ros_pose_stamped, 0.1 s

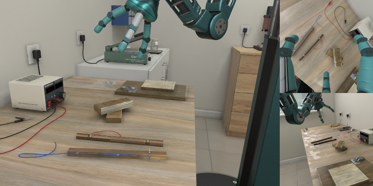R 423 325 282, 49 19 -85, 34 -94 -1, 148, tips 0 -84 153, 73 42 153, -73 42 153. Camera 232 950 349, 20 -93 -31, -98 -22 3
pose: {position: {x: 0.4230, y: 0.3255, z: 0.2824}, orientation: {x: -0.948, y: -0.163, z: -0.267, w: 0.053}}
gripper: {position: 0.1478}
thumb: {thumb_x: 0.0000, thumb_y: -0.0841, thumb_z: 0.1526}
index: {index_x: 0.0727, index_y: 0.0420, index_z: 0.1526}
middle: {middle_x: -0.0727, middle_y: 0.0420, middle_z: 0.1526}

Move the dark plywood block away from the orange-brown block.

pose: {position: {x: 0.4248, y: 0.3226, z: 0.2788}, orientation: {x: -0.950, y: -0.155, z: -0.266, w: 0.057}}
thumb: {thumb_x: 0.0000, thumb_y: -0.0811, thumb_z: 0.1525}
index: {index_x: 0.0702, index_y: 0.0405, index_z: 0.1526}
middle: {middle_x: -0.0702, middle_y: 0.0405, middle_z: 0.1526}
